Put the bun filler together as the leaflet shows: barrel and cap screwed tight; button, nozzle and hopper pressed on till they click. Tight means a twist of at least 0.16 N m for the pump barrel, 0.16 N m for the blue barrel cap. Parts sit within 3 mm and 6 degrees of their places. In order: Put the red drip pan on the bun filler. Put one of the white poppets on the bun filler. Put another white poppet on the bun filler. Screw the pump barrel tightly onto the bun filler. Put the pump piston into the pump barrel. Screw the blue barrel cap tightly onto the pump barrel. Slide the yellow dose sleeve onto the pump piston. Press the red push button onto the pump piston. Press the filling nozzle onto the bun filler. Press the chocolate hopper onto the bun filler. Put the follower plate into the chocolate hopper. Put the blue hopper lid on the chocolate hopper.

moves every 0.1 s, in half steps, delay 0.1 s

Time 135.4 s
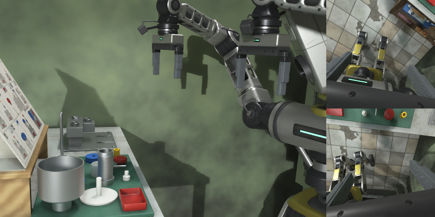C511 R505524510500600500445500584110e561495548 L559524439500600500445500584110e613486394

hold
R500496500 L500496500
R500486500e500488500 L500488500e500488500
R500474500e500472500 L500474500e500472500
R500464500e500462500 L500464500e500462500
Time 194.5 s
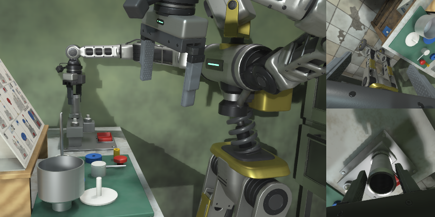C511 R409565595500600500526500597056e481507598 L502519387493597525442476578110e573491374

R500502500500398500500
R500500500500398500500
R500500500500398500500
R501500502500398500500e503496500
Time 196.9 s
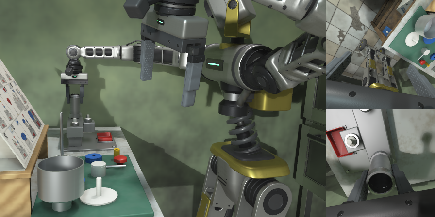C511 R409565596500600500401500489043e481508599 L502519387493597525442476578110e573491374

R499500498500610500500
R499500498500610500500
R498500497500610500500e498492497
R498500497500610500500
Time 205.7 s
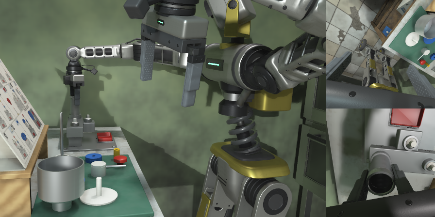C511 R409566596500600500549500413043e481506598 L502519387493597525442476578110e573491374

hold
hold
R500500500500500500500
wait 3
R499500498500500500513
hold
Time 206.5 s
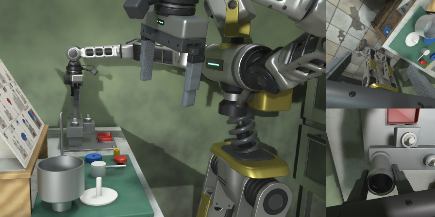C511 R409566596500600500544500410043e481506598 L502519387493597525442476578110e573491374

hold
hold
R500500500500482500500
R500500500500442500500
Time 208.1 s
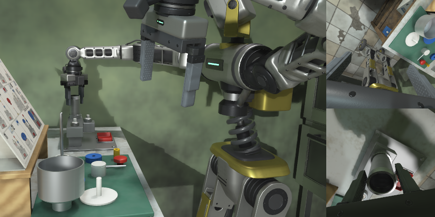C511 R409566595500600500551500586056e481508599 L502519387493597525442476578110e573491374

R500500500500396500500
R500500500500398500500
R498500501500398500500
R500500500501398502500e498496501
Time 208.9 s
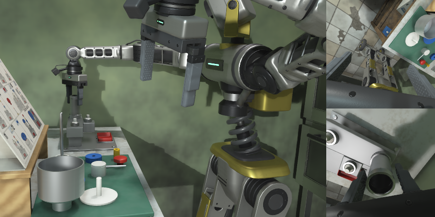C511 R409566596500600500414500550056e481508599 L502519387493597525442476578110e573491374

R500500500500414500500
R500500500500454500500
R500500500
hold
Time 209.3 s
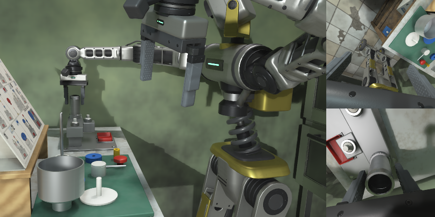C511 R409566595500600499400500495056e481509599 L502519387493597525442476578110e573491374

R500500500500500500476
hold
hold
hold
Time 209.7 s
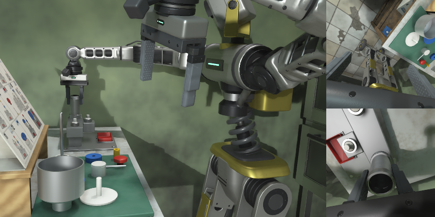C511 R409566596500600499400500493043e481509599 L502519387493597525442476578110e573491374

R497500500501516502500e500492500
R497500500501556502500
R497500500500588500500
R497500500500600500500
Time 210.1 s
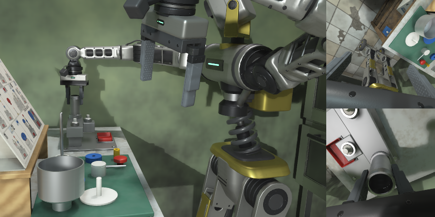C511 R409566596500600500401500512043e481508599 L502519387493597525442476578110e573491374

R498500501500602500500e503496500
R500500500500604500500
R499500498500604500500
R499500498500602500500
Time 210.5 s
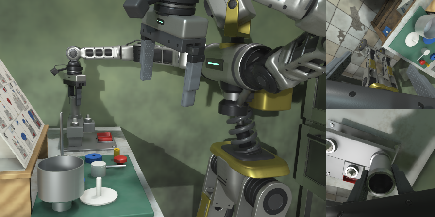C511 R409566596500600500437500578043e481508599 L502519387493597525442476578110e573491374

R499500498500600500500e502494499
R499500498500600500500
R499500498500602500500
R499500498500602500500
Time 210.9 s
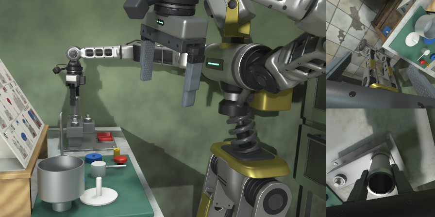C511 R409566596500600500509500600043e481507599 L502519387493597525442476578110e573491374

R499500498500602500500
R500500497500602500500e499492498
R500500497500600500500
R498500497500600500500
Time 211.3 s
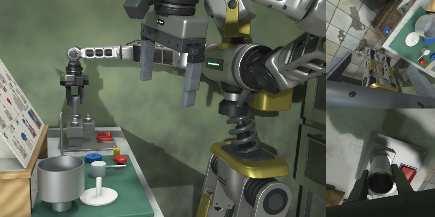C511 R409566596500600500577500564043e481507599 L502519387493597525442476578110e573491374

R498500497500602500500
R498500497498602501500
R498500497498590501500
R498500497498562501500e500494500
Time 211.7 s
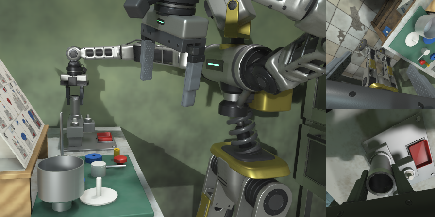C511 R409566596500600500600500492043e481507599 L502519387493597525442476578110e573491374

R498500497498542501500
R498500497498534501500
R498500497498532501500
R498500497498532501500
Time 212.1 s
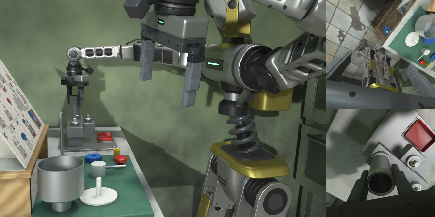C511 R409566596500600500590500456043e481507599 L502519387493597525442476578110e573491374

R498500497498534501500
R498500497498536501500
R499500498500532500500
R500500500500518500500
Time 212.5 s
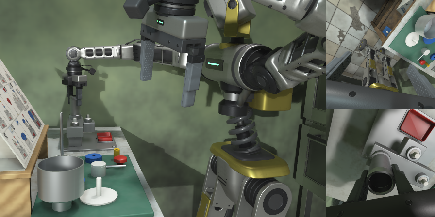C511 R409566595500600500577500436044e481507598 L502519387493597525442476578110e573491374

hold
hold
R501500502500518500500
R501500502500530500500
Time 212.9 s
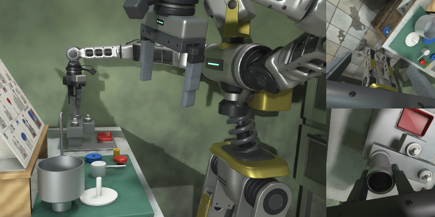C511 R409566595500600500572500431044e481507598 L502519387493597525442476578110e573491374

R500500500500522500500
R500500500
R500500500500504500500
hold
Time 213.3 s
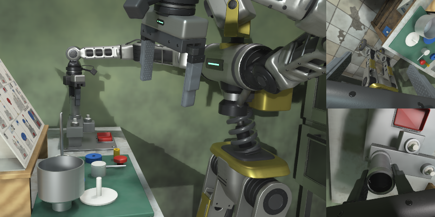C511 R409566596500600500563500422043e481507598 L502519387493597525442476578110e573491374

R500500500500504500500
R500500500500516500500
R500500500500526500500
R500500500500522500500
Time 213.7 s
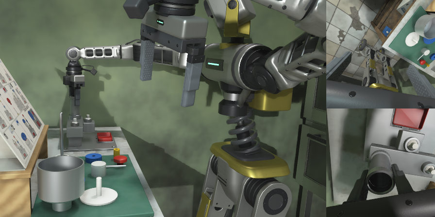C511 R409566595500600500558500419043e481507599 L502519387493597525442476578110e573491374

hold
R500500500500508500500
hold
R500500500500504500512
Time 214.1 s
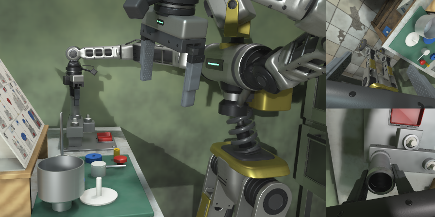C511 R409566596500600500553500415044e481507598 L502519387493597525442476578110e573491374

hold
hold
hold
hold
hold
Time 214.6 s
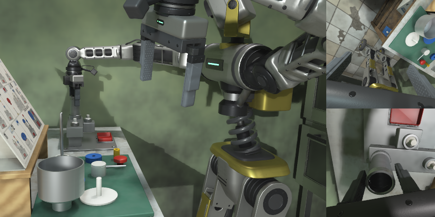C511 R409566596500600500552500414056e481507598 L502519387493597525442476578110e573491374

R500488500
R500474500
R500454500e500476497
R502438499
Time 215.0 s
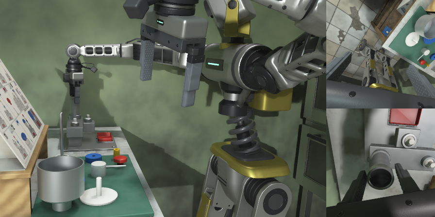C511 R409562596500600500552500414056e481506598 L502519387493597525442476578110e573491374

R501434492500494500500
R502444482500486500496
R505460455500470500500
R509476427500452500497
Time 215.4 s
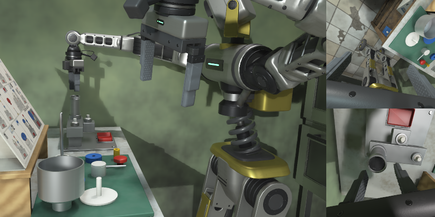C511 R409549592499600500558500419052e481501598 L502519387493597525442476578110e573491374

R512488413500442500500
R511496409502438499496e492490486
R510502407500436500500e486490480
R511502406499436498496e487494478
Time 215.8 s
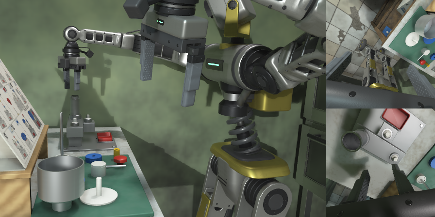C511 R412547576499600500585501447045e481499596 L502519387493597525442476578110e573491374

R513502407499438498500e484496474
R511502406500438500496e481496470
R510502407500438500500e479496463
R510502407500438500497e478498459
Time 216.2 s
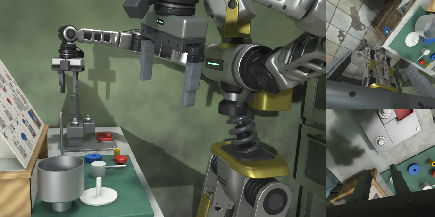C511 R414547552500600500600500499037e477497590 L502519387493597525442476578110e573491374

R511504406499438498500e477500455
R511504406497438500496e478498452
R510504407498438501500
R509506410500438500497
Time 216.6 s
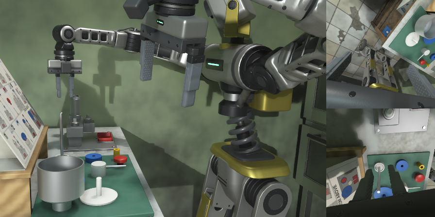C511 R417548532500600500589500545030e472497580 L502519387493597525442476578110e573491374

R510510417500442500500
R509512427500450500500
R507514451500466500500
R503512473498482501500
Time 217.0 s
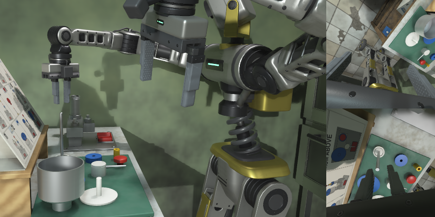C511 R419550514500600500563500577027e468498568 L502519387493597525442476578110e573491374

R502508489
R500502497500498500500
R500500500
hold
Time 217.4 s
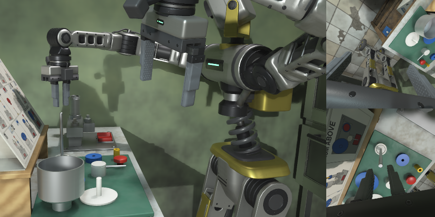C511 R419552512500600500559500581027e468499566 L502519387493597525442476578110e573491374

R500502500
R498510501
R498522501
R498538501e498510501
R500550500
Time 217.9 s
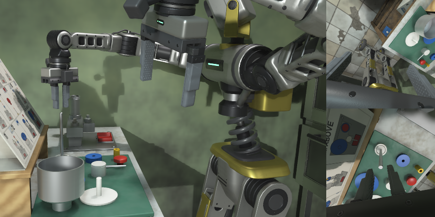C511 R419554512500600500559500581027e467500566 L502519387493597525442476578110e573491374

R500554500
R500554500
R501554502
R500552500
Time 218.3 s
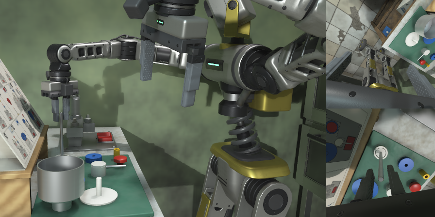C511 R419566512500600500559500581027e467505566 L502519387493597525442476578110e573491374

R500542500
R500528500
R500514500
hold
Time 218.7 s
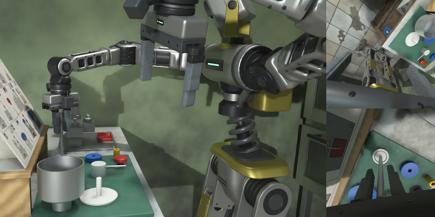C511 R419575512500600500559500581027e466509566 L502519387493597525442476578110e573491374

hold
R500500500500500500473
hold
hold
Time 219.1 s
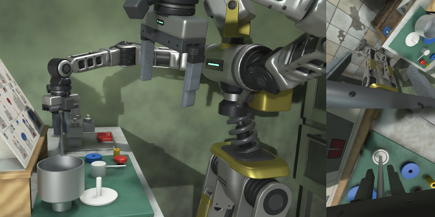C511 R419576512500600500559500581021e466510566 L502519387493597525442476578110e573491374

hold
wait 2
R500486500
R500472500e501482502
R498452501e502472503
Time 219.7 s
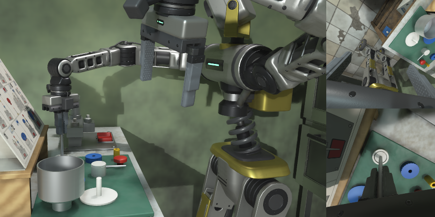C511 R419575512500600500559500581009e466509566 L501519387493597525442476578110e573491374

R499436508e505466507
R496428532500494500500
R494430561500488500500
R491436580500486500500
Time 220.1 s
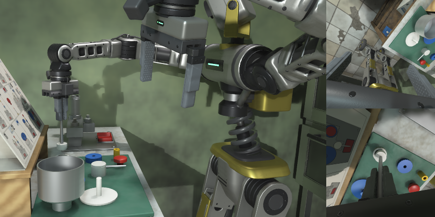C511 R419562515500600500558500582009e468503569 L502520387493597525442476578110e573491374

R489444589500484500500
R489448591500484500500
R490452596502484499500e524482547
R488454597502482499500e525482541
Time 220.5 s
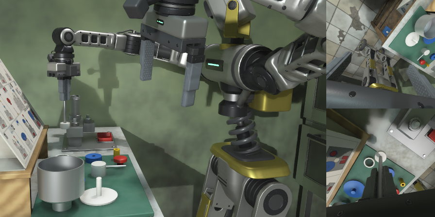C511 R417549534500600499548501588009e472499581 L502519387493597525442476578110e573491374

R488454597500482500500
R490456596500484500500
R490456596500484500500
R488456597502482499500
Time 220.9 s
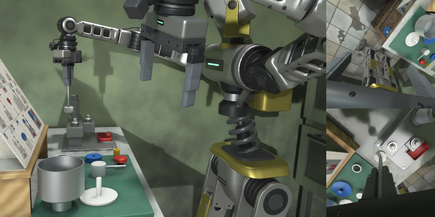C511 R414539556500600499536501593009e477496589 L502519387493597525442476578110e573491374

R489456599502482499500
R489458599501482502500
R489462599501482502500e504480499
R489474591500484500500
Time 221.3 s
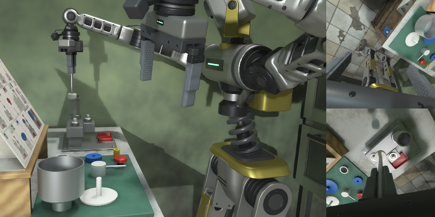C511 R412529578500600499523501597009e479494592 L502519387493597525442476578110e573491374

R489484577500486500500
R492500550503490500500
R497510527503494500500
R498510511
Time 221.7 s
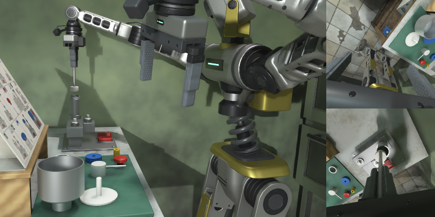C511 R410526594500600499513501599009e478492590 L501519387493597525442476578110e573491374

hold
hold
hold
hold
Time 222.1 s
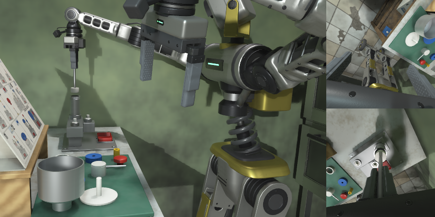C511 R409527596500600500511500599009e478492590 L502519387493597525442476578110e573491374

hold
R500508497
R500516497
R502522499
